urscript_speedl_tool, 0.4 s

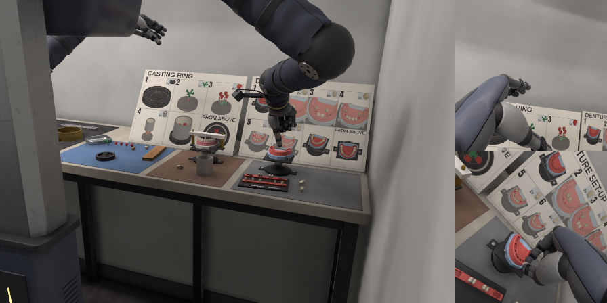R 165 300 1033, 19 98 1, 20 -5 98, 0, tips 15 39 124, 16 55 125, 6 44 66, -10 41 59, -22 40 54. L -221 15 1253, 81 55 19, 2 29 -96, 96, tips 15 12 123, 21 -106 124, 4 -106 125, -13 -107 122, -28 -104 102. Base. Camera 410, 1 31 95, 100 -3 0

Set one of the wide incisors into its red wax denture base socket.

speedl(in_tool([-0.003, 0.033, 0.021, 0.00, -0.01, -0.01]), a=5) # right
rq_move(255) # right
set_thumb([0.000, 0.000, 0.000]) # right
set_index([0.000, 0.000, 0.000]) # right
set_middle([0.000, 0.000, 0.000]) # right
set_ring([0.000, 0.000, 0.000]) # right
set_little([0.000, 0.000, 0.000]) # right
speedl(in_tool([0.000, 0.000, 0.000, 0.00, 0.00, 0.00]), a=5) # left
rq_move(0) # left
set_thumb([0.000, 0.000, 0.000]) # left
set_index([0.000, 0.000, 0.000]) # left
set_middle([0.000, 0.000, 0.000]) # left
set_ring([0.000, 0.000, 0.000]) # left
set_little([0.000, 0.000, 0.000]) # left
set_base([0.000, 0.000, 0.000])
